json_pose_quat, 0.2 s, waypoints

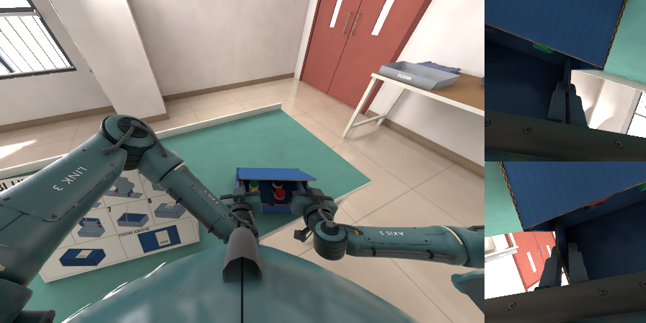R 431 -198 119, 93 -6 -36, 11 99 12, 11. L 434 6 118, 93 2 -36, -7 99 -11, 2. Base. Head 0 46. Camera 110 0 565, 70 0 -72, 0 -100 0
{"right": {"position": [0.431, -0.198, 0.119], "rotation": [0.566, 0.079, 0.821, 0.019], "gripper": 0.011}, "left": {"position": [0.434, 0.006, 0.118], "rotation": [0.565, -0.059, 0.822, -0.028], "gripper": 0.002}, "base": [0.000, 0.000, 0.000], "head": [0.000, 0.801]}

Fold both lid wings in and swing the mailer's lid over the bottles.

{"right": {"position": [0.432, -0.199, 0.119], "rotation": [0.566, 0.076, 0.820, 0.021], "gripper": 0.028}, "left": {"position": [0.435, 0.006, 0.117], "rotation": [0.568, -0.059, 0.820, -0.026], "gripper": 0.000}}
